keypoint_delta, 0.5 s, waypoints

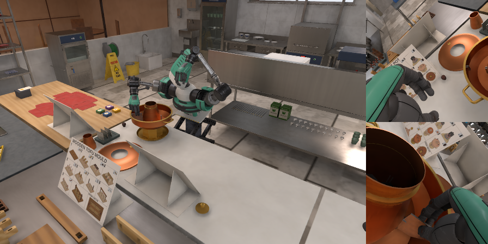R -340 805 1590, 0 100 -6, 13 -6 -99, 0, tips 15 40 125, 24 55 126, 7 55 125, -10 43 56, -22 42 51. L -14 537 1502, -1 100 0, 73 0 68, 24, tips 15 -27 125, 24 -66 125, 6 -66 125, -10 -40 66, -22 -39 60. Base. Camera 981, 0 48 88, 100 0 0

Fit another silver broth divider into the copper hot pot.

R461460469499501519497499485t500491500i500508500m500508500r500498506l501498505 L499500501497500497504500503t500500500i500500500m500500500r500500500l500500500 B500500500
